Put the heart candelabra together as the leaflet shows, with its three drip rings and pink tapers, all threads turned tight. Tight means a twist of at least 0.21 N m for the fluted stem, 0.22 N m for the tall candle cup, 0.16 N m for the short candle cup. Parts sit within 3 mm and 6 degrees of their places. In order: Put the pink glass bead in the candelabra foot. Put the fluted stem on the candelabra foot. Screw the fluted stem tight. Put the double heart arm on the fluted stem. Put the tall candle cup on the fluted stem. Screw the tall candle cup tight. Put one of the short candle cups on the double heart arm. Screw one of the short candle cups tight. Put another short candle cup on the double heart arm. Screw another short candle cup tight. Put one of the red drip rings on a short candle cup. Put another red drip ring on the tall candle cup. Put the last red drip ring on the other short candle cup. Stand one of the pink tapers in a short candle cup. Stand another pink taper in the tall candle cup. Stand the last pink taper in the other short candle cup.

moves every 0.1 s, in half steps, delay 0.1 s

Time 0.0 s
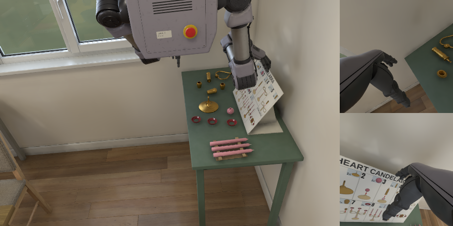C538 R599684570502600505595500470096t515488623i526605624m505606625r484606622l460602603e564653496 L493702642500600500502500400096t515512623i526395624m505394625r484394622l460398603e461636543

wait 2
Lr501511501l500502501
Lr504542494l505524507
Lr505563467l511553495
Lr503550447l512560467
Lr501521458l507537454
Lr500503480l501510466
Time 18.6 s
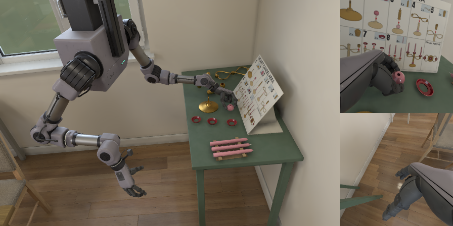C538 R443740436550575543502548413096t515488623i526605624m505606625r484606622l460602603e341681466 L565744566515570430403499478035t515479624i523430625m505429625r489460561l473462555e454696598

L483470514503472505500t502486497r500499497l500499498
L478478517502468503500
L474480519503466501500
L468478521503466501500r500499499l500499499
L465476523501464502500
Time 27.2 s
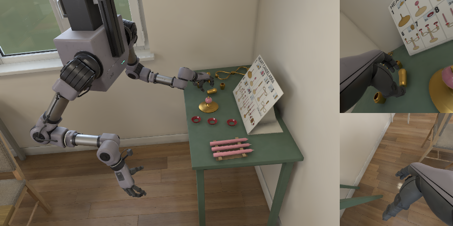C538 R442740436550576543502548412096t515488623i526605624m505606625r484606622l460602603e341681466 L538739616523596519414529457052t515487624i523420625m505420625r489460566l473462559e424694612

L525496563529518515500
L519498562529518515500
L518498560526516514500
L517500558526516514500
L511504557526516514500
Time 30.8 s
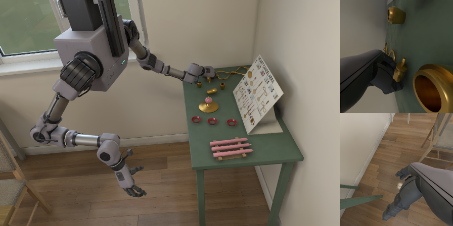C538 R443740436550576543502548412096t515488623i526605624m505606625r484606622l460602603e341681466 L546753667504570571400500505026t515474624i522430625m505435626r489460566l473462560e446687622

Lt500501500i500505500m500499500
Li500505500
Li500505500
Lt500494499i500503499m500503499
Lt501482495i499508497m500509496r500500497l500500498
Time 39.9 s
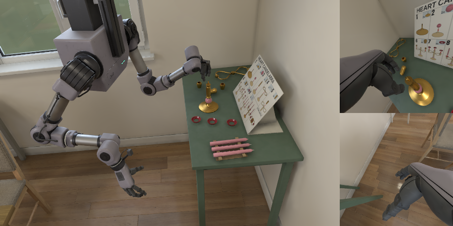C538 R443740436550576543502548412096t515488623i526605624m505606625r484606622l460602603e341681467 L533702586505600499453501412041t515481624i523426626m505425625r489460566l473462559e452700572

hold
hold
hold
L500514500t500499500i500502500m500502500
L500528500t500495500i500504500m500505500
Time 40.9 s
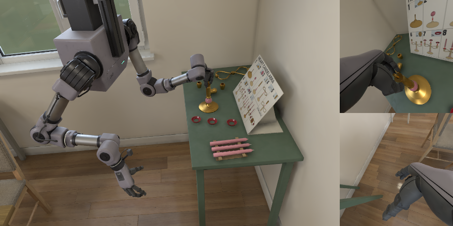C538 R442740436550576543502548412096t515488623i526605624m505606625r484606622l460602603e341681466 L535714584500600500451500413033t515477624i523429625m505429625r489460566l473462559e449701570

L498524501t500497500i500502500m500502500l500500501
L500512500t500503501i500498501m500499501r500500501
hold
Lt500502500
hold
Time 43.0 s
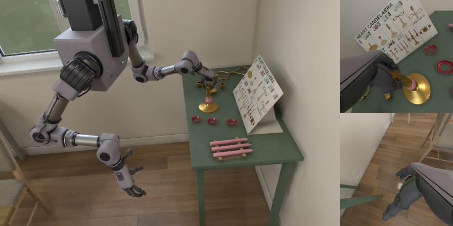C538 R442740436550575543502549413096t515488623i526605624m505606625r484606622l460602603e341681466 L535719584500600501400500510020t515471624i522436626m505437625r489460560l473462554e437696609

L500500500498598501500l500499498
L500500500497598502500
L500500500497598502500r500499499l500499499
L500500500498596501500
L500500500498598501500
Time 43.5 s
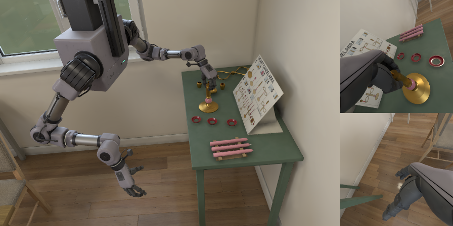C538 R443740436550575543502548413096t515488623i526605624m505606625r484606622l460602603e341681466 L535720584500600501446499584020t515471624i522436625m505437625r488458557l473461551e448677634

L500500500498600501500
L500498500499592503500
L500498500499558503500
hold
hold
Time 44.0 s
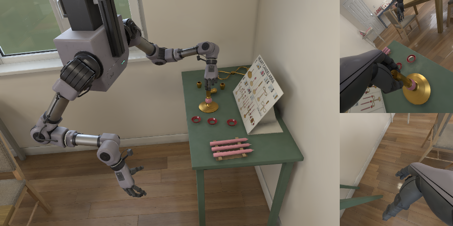C538 R443740436550576543502548412096t515488623i526605624m505606625r484606622l460602603e341681467 L535719584501600499522500597020t516471624i522436625m505437625r488458556l472460551e465680622

Lt500492498i500505499m500502499r500499500l500499500
Lt500493498i500504499
Lt500498500i500501500m500501500r500500499l500500499
L500500500500496500500t501500500i500500499m500501500r500501500l500501500
L500500500500488500500t500501500i500499500m500499500
L500500500500474500500i500499500
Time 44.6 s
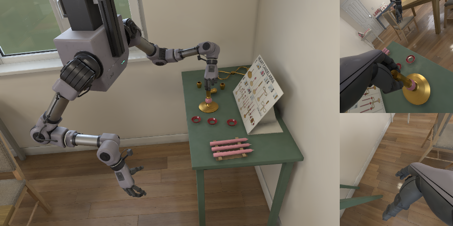C538 R442740436550576543502548412096t515488623i526605624m505606625r484606622l460602603e341681466 L535719584500600500522500597022t515473625i522435626m505436625r488457556l472460551e466680621

L500500500500444500500t500501500i500499500m500498500
L498500501502414499500t500502500i500497500m500497500
L497502502500398500500t500504500i500496500m500496500
L499500498499394498500t500502500
L501500497499396498500m500497500r500501503l500501502
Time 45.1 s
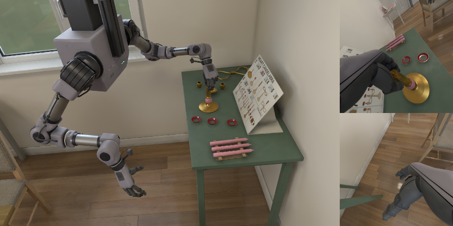C538 R442740436550575543502548413096t515488623i526605624m505606625r484606622l460602603e341681466 L535720584499600501465499594029t515476625i522432625m505433625r488458556l472461551e453677633

L501500497499398498500r500501505l500501504
L499500498501396497500m500499500r500502506l500501505
L499500498501394497500r500501506l500501505
L500500500502396499500r500500505l500501504
L500500500502394499500r500500503
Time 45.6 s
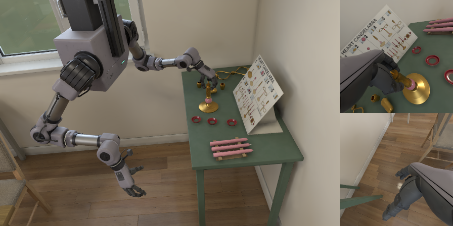C538 R442740436550576543502548412096t515488623i526605624m505606625r484606622l460602603e341681467 L535719584500600499404500526032t515476625i523430626m505430625r489460563l473462556e438691619

L500500500503394501500l500500502
L499502498503394501500r500500501
L501500497503398501500
L501500497504404502500
L499500498504440502500
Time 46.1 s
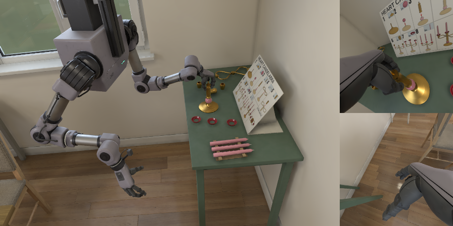C538 R442740436550576542502548412096t515488623i526605624m505606625r484606622l460602603e341681467 L535719584501600499424500436032t515476625i523430626m505430625r489460566l473463560e441702579

L500500500503476501500
L498500501
hold
hold
hold
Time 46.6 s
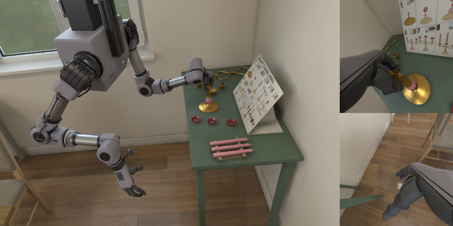C538 R442740436550576543502548412096t515488623i526605624m505606625r484606622l460602603e341681466 L535719584500600500444500417032t515476625i523430626m505430625r489460566l473462560e445702572

L500502500501502502500t500496500i500504500m500504500
L501502502501504502500t500494500i499506500m500505500
L501500502498506501500m500505500
L500500500500510500500t500495500i499506500m500505500
L500500500500514500500t500500499i500501500m500505500
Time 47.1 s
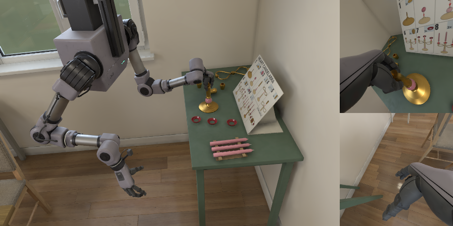C538 R442740436550576543502548412096t515488623i526605624m505606625r484606622l460602603e341681466 L535720584500600500441500419023t515473625i522435626m505435625r489460566l473462560e446702573

L499500498500518500500m500503500
L498500501500532500500t500494499i500505499m500502499r500500499l500500499
L500500500500548500500t500489498i499507498m500503498r500500497l500500498
L500500500498570501500l500500497
L500500500497588499500r500500497
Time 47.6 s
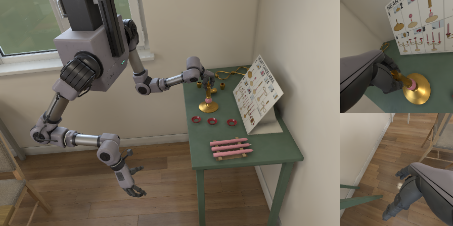C538 R442740436550576543502548413096t515488623i526605624m505606625r484606622l460602603e341681466 L535719584499600501423500436021t515472625i522436626m505437626r489460565l473462559e442702578

L500500500499596498500m500504498r500500497l500500498
L500500500499598498500t501489497i499507498l500500498
L500500500498598501500t501488497m500505498r500500497l500500498
L500500500498598501500t502487497l500500498
L500500500496598501500r500499497l500499498
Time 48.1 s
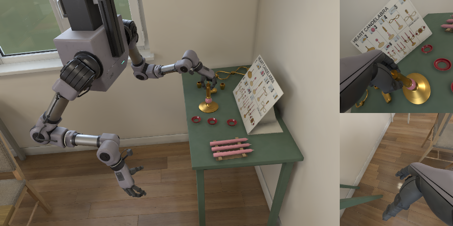C538 R442740436550575543502549413096t515488623i526605624m505606625r484606622l460602603e341681466 L535720584500600501402499518020t515472624i522436626m505437625r489460560l473462555e437694613

L500500500496600501500r500499497l500499498
L500500500497600502500l500499498
L500500500498598501500
L500500500498598501500t500488497i499508498r500499499l500499499
L500500500498600501500
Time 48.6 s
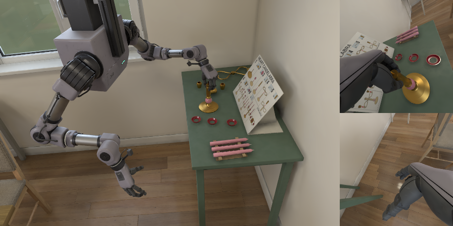C538 R443740436550575543502548413096t515488623i526605624m505606625r484606622l460602603e341681466 L535720584500600501454499589020t516471625i522436626m505437625r488459557l473461552e450677634

L500500500498598501500
L500498500498592501500
L499498498499558503500
hold
L500500500501504502500
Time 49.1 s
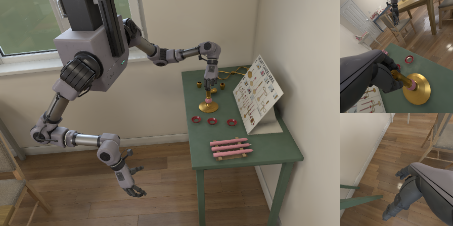C538 R443740436550576543502548412096t515488623i526605624m505606625r484606622l460602603e341681467 L535720584500600499531501595020t515472625i522436626m505437625r488458556l472461552e467681619

hold
Lt501489497i499507498m500504499r500499500l500499499
Lt501493498i500504498m500502499
L500498500500496500500t500498500i500501500m500501500r500501500l500501500
L500500500500494500500t499500500i500499500m500500499r500501500l500501501
L500500500500488500500t500501500m500499500
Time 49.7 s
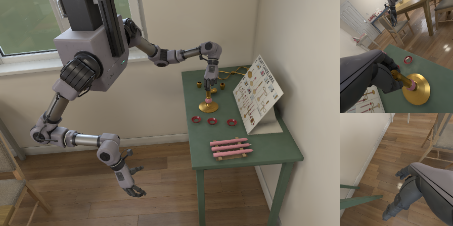C538 R442740436550576543502548412096t515488623i526605624m505606625r484606622l460602603e341681466 L535720584500600500532501595021t515472625i522436626m505437625r488457556l472460551e468681618

L500500500502476499500i500499500
L500500500502442499500t500501500i500499500m500499500
L498500501500410500500t500502500i500497500m500497500
L497500502500396500500t500504500i501495500m500495500r500501503l500501502
L500500500499392498500t501502500m500495500r500501505l500501504
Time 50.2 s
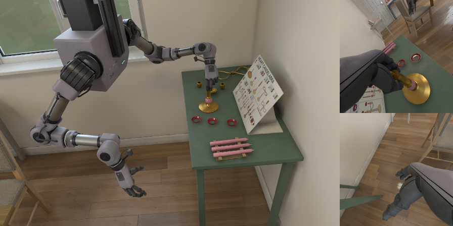C538 R443740436550575543502548413096t515488623i526605624m505606625r484606622l460602603e341681466 L535720584499600501491499600026t514474625i522433626m505435625r488458556l472461552e459678628

L501500497499392498500i500498500r500500506l500501505
L501500497499392498500r500501506l500501505
L499500498501394497500r500501505
L499500498501394497500l500500502
L500500500502392499500l500500501
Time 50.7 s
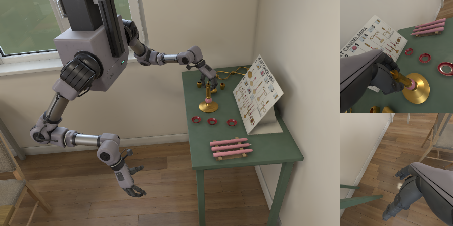C538 R442740436550576543502548413096t515488623i526605624m505606625r484606622l460602603e341681466 L535719584499600500412499548032t515477625i523429626m505430625r489460564l473462558e441685627

L502500499502392499500r500500501
L502502499503392501500
L499502498504392502500
L499500498504390502500
L499500498504398499500
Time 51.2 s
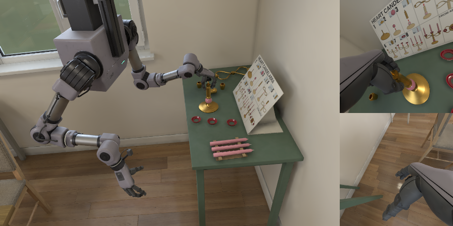C538 R442740436550576543502548412096t515488623i526605624m505606625r484606622l460602603e341681467 L535720584500600498412499453032t515477625i523429626m505430625r489460566l473462559e439702587

L499500498504436499500
L499500498504476502500
hold
hold
L500500500500502500500t500497499i500504499m500502500
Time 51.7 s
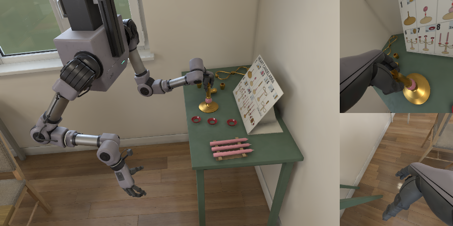C538 R442740436550576543502548412096t515488623i526605624m505606625r484606622l460602603e341681466 L535720584500600500444500417032t515477625i523429626m505430625r489460566l473462559e446702572

L500500500500504500500t500494499i499507499m500505500
L500500500500506500500t500494500
L500500500500510500500i500504500m500505500
L500500500500514500500t500502500i500499500m500505500
L500500500500518500500m500505500
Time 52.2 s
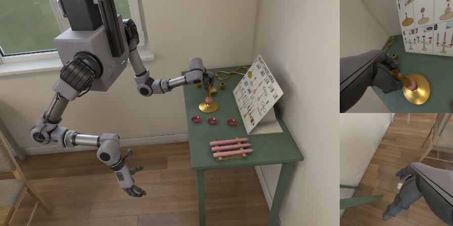C538 R442740436550576543502548412096t515488623i526605624m505606625r484606622l460602603e341681466 L535719584500600500440500420023t515472625i522435625m505435625r489460566l473462559e445702573

L500500500500532500500t500494498i500502499m500501499
L500500500498548501500t500489498i500505499m500502498r500500497l500500498
L500500500497570499500t500493499i500503500m500501499
L500500500499588498500t500494499i500504500m500503499r500500497l500500497
L501500502499598498500t501493498i500504499r500500497
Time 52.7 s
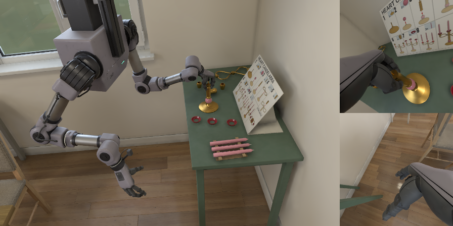C538 R442740436550576543502548412096t515488623i526605624m505606625r484606622l460602603e341681466 L535720584499600500415499448021t515472624i522435625m505436625r489460564l473462558e440702583

L501500502500598500500t500491498m500504498r500500497l500500498
L500500500498598501500t500490498i500504499r500500497l500500498
L500500500497598499500t500489497i500505498m500504498r500499497l500500498
L501500502497598499500t500488497l500499498
L501500502497600502500i500505499r500499498l500499498
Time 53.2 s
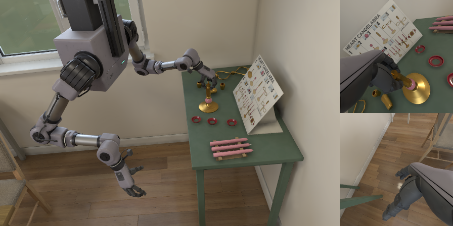C538 R442740436550575543502549413096t515488623i526605624m505606625r484606622l460602603e341681466 L535720584500600501406499535021t516472624i522436625m505437625r489460559l473462554e439690620

L501500502497598502500r500499498l500499498
L501498502497596499500
L501498502497598499500
L503500501498598501500r500499499l500499499
L502500499498600501500
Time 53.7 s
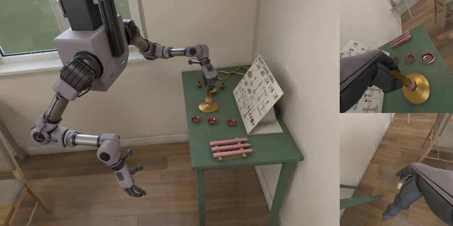C538 R442740436550576543502548413096t515488623i526605624m505606625r484606622l460602603e341681466 L535720584500600501470499595020t516471624i522435625m505436625r488458557l473461552e453677633

L502498499498594501500
L501498497499560503500
hold
L501500497501504502500
hold
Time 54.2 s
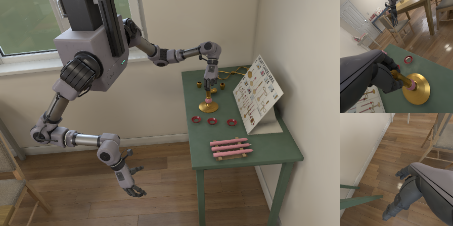C538 R442740436550576543502548412096t515488623i526605624m505606625r484606622l460602603e341681466 L535720584500600499532501595020t516471624i522435625m505436625r488457556l472460551e468681619

hold
L502498499500498500500t499492498i500505499m500503499
L502498499500494500500t500497500i500502500m500501500
L501500497500486500500t500501500i500499500m500499500
L502500499500474500500
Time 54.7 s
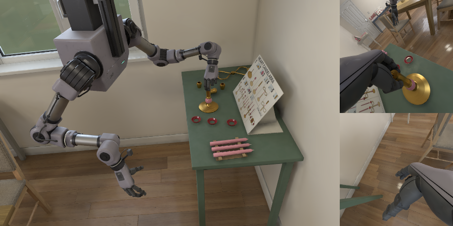C538 R442740436550576543502548412096t515488623i526605624m505606625r484606622l460602603e341681466 L535720584500600500529500596022t516472625i522435626m505436625r488457556l472460551e468681619

L500500500500444500500i500499500m500499500
L498500501501412502500t500500499i500499500m500498500
L497502502500396500500t500502500i500497500m500497500
L498502501499394498500t500503500i500496500m500497500
L501500497499392498500
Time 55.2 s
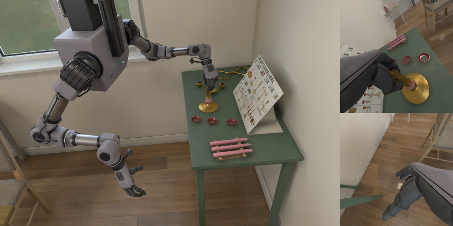C538 R442740436550575543502548413096t515488623i526605624m505606625r484606622l460602603e341681466 L535720584499600501463499593027t516474624i522432626m505433625r488457556l472460551e455677632

L501500497499392498500m500498500r500502504l500501503
L501500497501394497500r500503506l500501504
L500500500502392499500r500503507l500501505
L500500500502394499500r500501506l500501505
L500500500502390499500l500501504
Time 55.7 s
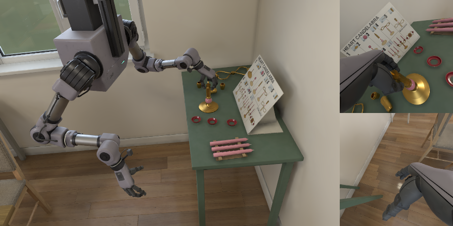C538 R442740436550576543502548412096t515488623i526605624m505606625r484606622l460602603e341681466 L535720584499600499402500521031t515476624i523430626m505431625r489461563l473462556e438690620

L498502501503390501500
L499502498504392502500
L500500500504392502500r500500501l500500501
L499500498504402502500
L499500498504436502500
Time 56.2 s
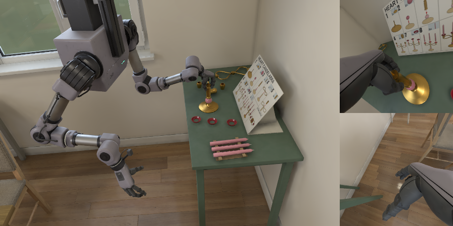C538 R442740436550576542502548412096t515488623i526605624m505606625r484606622l460602603e341681467 L535720584500600498429499430031t515476624i523430626m505431625r489460566l473462559e441702580

L499498498503476501500
L498500501
hold
hold
hold
L500500500501502502500t500497500i500505499m500503500
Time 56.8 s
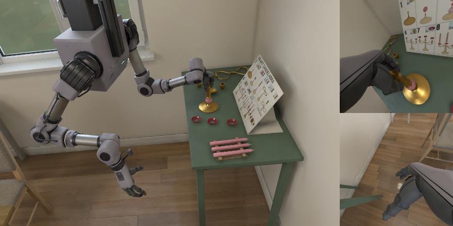C538 R442740436550576543502548412096t515488623i526605624m505606625r484606622l460602603e341681466 L535720584500600500443500418031t515476624i523430626m505431625r489460566l473462560e446702573

L502500499501504502500t500495500i499506499m500504500
L502500499500506500500i499506500m500504500
L500500500500510500500t500496500i500504500m500504500
L498500501500514500500t500501500i500499500m500504500
L498502501500518500500m500505500
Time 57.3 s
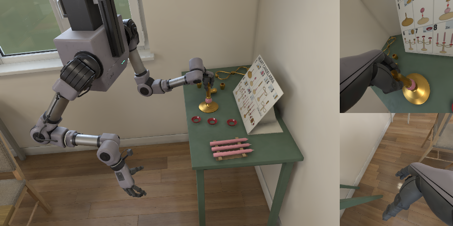C538 R442740436550576543502548412096t515488623i526605624m505606625r484606622l460602603e341681466 L535719584500600500440500420023t515473625i522435626m505435625r489460566l473462560e445702573

L500502500500532500500t500496499i500503500m500500499
L499500498500548500500t500491498i499506499m500502499r500499498l500500498
L500500500500570500500t500492498i500505499m500501499r500500497
L500500500498588501500i500505499m500503499r500500497l500500497
L499500503498598501500t500492498m500504498r500500497
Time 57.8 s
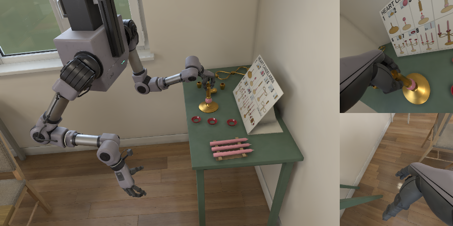C538 R442740436550576543502548412096t515488623i526605624m505606625r484606622l460602603e341681466 L535720584499600501414500448021t516472624i522436625m505436625r489460564l473462558e440702582

L499500503497598499500t500491498i500505498r500500497l500500498
L500498500497598499500t500489497i500506498m500504498r500500497l500500498
L500498500497598499500m500504499r500500497l500500498
L500498500497598499500r500499497l500500498
L501498502498598501500r500499497l500499498
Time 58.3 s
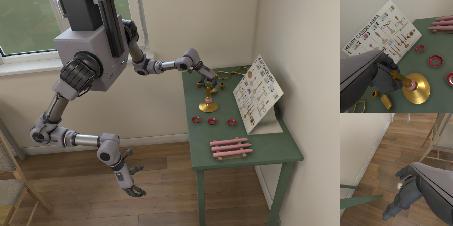C538 R442740436550575543502549413096t515488623i526605624m505606625r484606622l460602603e341681466 L535720584499600501407499536020t516472624i522436625m505437624r489460560l473462555e439690620

L501500502497596502500
L501498502497598502500
L501498502498598501500r500499499l500499498
L503498501498600501500
L503498501498600501500
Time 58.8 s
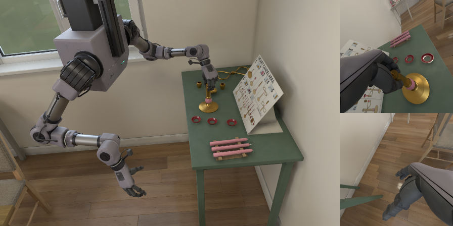C538 R442740436550576543502548412096t515488623i526605624m505606625r484606622l460602603e341681466 L535720584500600501470499595020t516471624i522436625m505437625r488459557l473461553e454677632

L502498499498594501500
L502498499499560503500
L502498499499524503500
Lt498489498r500499500l500499500
hold
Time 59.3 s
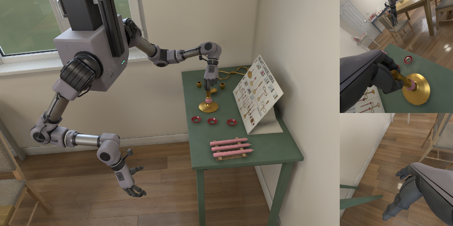C538 R442740436550576543502548412096t515488623i526605624m505606625r484606622l460602603e341681466 L535720584500600500532500595020t516472624i522436625m505437625r488458556l472461551e468681618

hold
hold
L502498499500498500500t500495498i500503499m500502499
L502498499500494500500t501500500i500501500m500501500
L502498499500488500500t500501500i500499500m500499500
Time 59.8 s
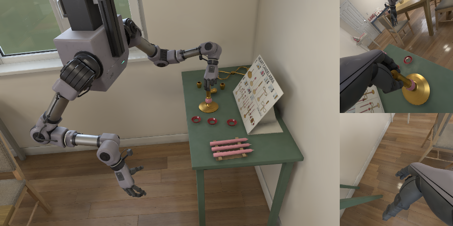C538 R442740436550576543502548412096t515488623i526605624m505606625r484606622l460602603e341681466 L535720584499600500532500595021t515472624i522436625m505436625r488457556l472460551e468681618

L502498499500476500500i500499500
L501500502502442499500t499500500i500499500m500499500
L499502503502410499500t500501500i500499500m500498500
L498502501500396500500t500503500i500496500m500496500
L499500498499394498500i500496500
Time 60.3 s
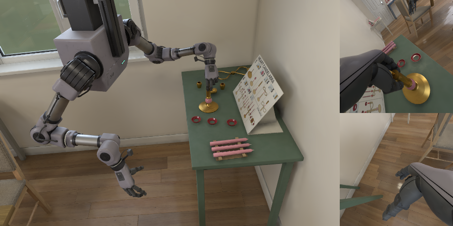C538 R443740436550575543502548413096t515488623i526605624m505606625r484606622l460602603e341681466 L535720584499600501491499600025t515474625i522434626m505435625r488457556l472460551e459679628

L501500497499394498500
L499500498499392498500m500498500r500502504l500502504
L499502498501392497500r500501505l500501504
L499500498502392496500r500501505l500501505
L499500498502390499500r500501505l500501504
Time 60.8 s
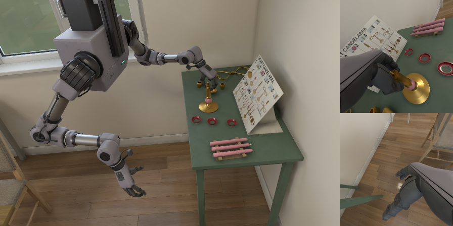C538 R442740436550576543502548413096t515488623i526605624m505606625r484606622l460602603e341681466 L535720584499600500413499549032t515477625i523430626m505431625r488459559l473461554e441685627

L500500500502392499500t500499500r500501505l500501504
L500502500503394501500r500501504
L500502500504392502500
L499500498504392502500
L499500498504400502500
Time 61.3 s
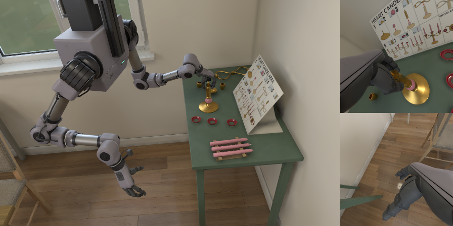C538 R442740436550576542502548412096t515488623i526605624m505606625r484606622l460602603e341681467 L535720584500600498412499453031t515476625i523430626m505430625r489460566l473462559e439702586

L499500498504438499500
L499500498503474501500
hold
L500500500501500502500
Lt500497500i500503500m500501500
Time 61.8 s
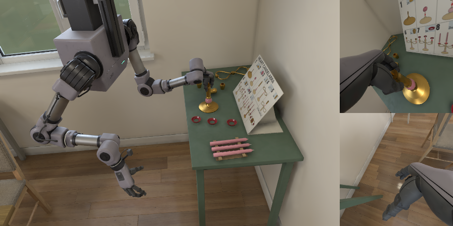C538 R442740436550576543502548412096t515488623i526605624m505606625r484606622l460602603e341681466 L535720584500600500444500417031t515476625i523430626m505430625r489460566l473462559e446702572

L500500500501502502500t500494500i499506500m500505500
L498502501502504499500
L498502501502506499500t500495500i499506500m500505500
L498500501500510500500t500500499i500502499m500505500
L501500502500514500500t500498499i500503499m500501500
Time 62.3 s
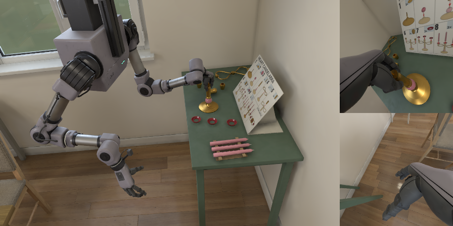C538 R442740436550576543502548412096t515488623i526605624m505606625r484606622l460602603e341681466 L535720584500600501441501419023t515472625i522435626m505435625r489460566l473462559e445702572

L500502500500518500500t500493498i500505499m500502499r500500499
L499500498500532500500t500487497i500506499m500502498r500500497l500500498
L498500501498548501500t500485496i499507498m500504498
L499500503498570501500t500487497m500505498r500500497l500500497
L499500503500588500500r500500497
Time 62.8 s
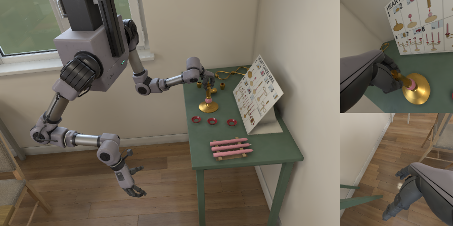C538 R442740436550576543502548412096t515488623i526605624m505606625r484606622l460602603e341681466 L535720584500600501423500437020t516471624i522436626m505436625r489460564l473462558e441702578

L499500503500596500500l500500498
L501500502498598501500r500500497l500500498
L501500502498598501500
L501500502498600501500r500499497l500499498
L501500502498598501500
